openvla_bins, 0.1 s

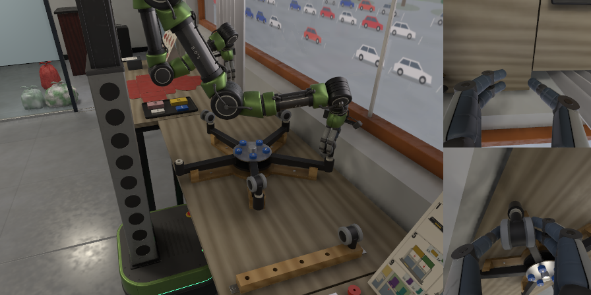R 388 -4 1183, -6 86 50, -59 37 -72, 41, tips 0 -29 144, 12 29 146, -12 29 146. L 38 -362 1652, 12 82 56, -22 -53 82, 36, tips 0 27 145, 12 -26 146, -12 -27 147. Base. Camera 740, -3 -86 -50

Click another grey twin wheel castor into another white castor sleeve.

128 131 130 128 128 128 54 128 128 128 128 128 128 128 128 128 128 128 128 128 128 128 73 128 128 128 128 128 128 128 128 128 128 128 128
